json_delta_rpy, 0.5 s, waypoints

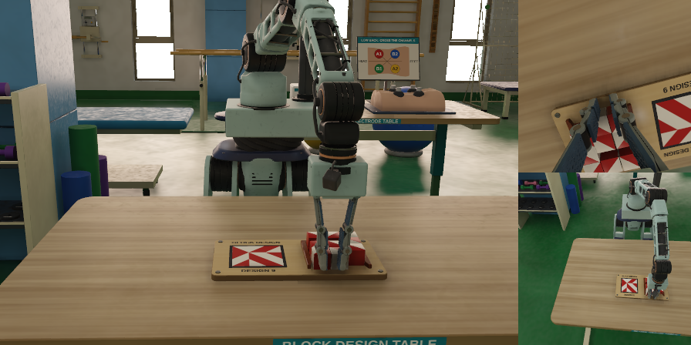R 674 101 42, 0 0 -100, 0 -100 0, 20. Base. Camera 1600 -66 446, -97 3 -26, 3 100 1

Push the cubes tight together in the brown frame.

{"arm": {"position": {"x": -11.8, "y": -0.1, "z": -0.2}}}
